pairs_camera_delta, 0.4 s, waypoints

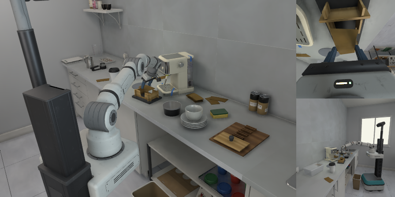R -16 -95 1802, -28 65 71, -72 34 -60, 60. Base. Camera 758, -6 -91 -41

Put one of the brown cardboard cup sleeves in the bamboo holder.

position x=-1 y=+14 z=+8 rotation rx=+0.0 ry=+0.1 rz=+0.1 grip=-3 | base forward=+0 left=+0 turn_left=+0.0
